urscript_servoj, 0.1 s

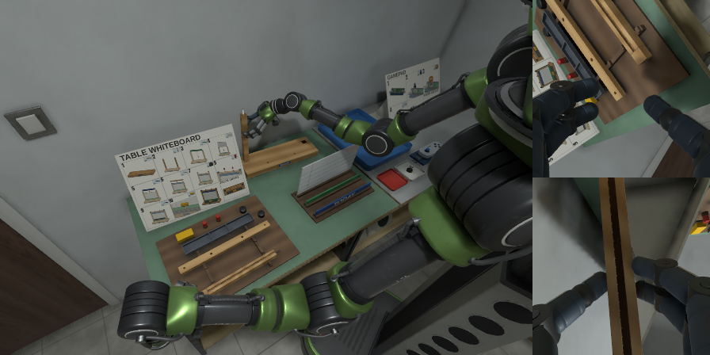R joints 2 28 68 32 -37 -148, 780 -106 197, 36 75 -56, -89 45 1, 17, tips 0 -17 145, 12 16 146, -12 17 146. L joints 45 18 96 0 -107 -114, 473 496 180, 29 -54 -79, -21 77 -61, 37, tips 0 28 145, 12 -27 146, -12 -27 146. Torso joints 679. Base. Camera 183 557 874, 40 -55 -73, -80 -60 1
servoj([0.0374, 0.4863, 1.1852, 0.5507, -0.6499, -2.5846]) # right
rq_move(221) # right
set_thumb([0.000, -0.017, 0.145]) # right
set_index([0.012, 0.016, 0.146]) # right
set_middle([-0.012, 0.017, 0.146]) # right
servoj([0.7870, 0.3190, 1.6679, 0.0080, -1.8704, -1.9976]) # left
rq_move(179) # left
set_thumb([0.000, 0.028, 0.145]) # left
set_index([0.012, -0.027, 0.146]) # left
set_middle([-0.012, -0.027, 0.146]) # left
set_torso([0.679])
set_base([0.000, 0.000, 0.0000])

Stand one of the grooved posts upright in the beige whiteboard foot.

servoj([0.0369, 0.4862, 1.1816, 0.5512, -0.6471, -2.5856]) # right
rq_move(218) # right
set_thumb([0.000, -0.019, 0.145]) # right
set_index([0.012, 0.018, 0.146]) # right
set_middle([-0.012, 0.018, 0.146]) # right
set_base([0.000, 0.000, 0.0005])
